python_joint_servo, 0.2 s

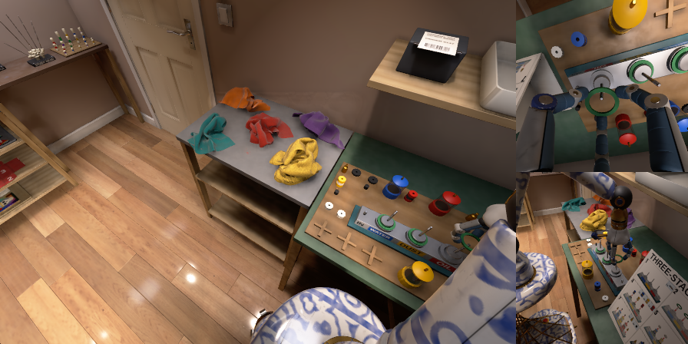R joints -11 23 -39 103 16 60 -78, 471 -151 140, 0 0 -100, 72 70 0, 47, tips 0 -31 146, 27 14 146, -28 16 146. Torso joints 463. Base. Camera 4 192 682, 53 34 -78, 54 -84 0
arm.servo_j([-0.196, 0.400, -0.684, 1.795, 0.285, 1.048, -1.365])
arm.gripper.move(0.047)
arm.move_thumb(0.000, -0.031, 0.146)
arm.move_index(0.027, 0.014, 0.146)
arm.move_middle(-0.028, 0.016, 0.146)
torso.move(0.463)
base.move(0.000, 0.000, 0.000)

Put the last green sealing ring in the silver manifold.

arm.servo_j([-0.179, 0.426, -0.664, 1.839, 0.308, 0.982, -1.385])
arm.gripper.move(0.032)
arm.move_thumb(0.000, -0.025, 0.144)
arm.move_index(0.019, 0.010, 0.143)
arm.move_middle(-0.020, 0.012, 0.143)
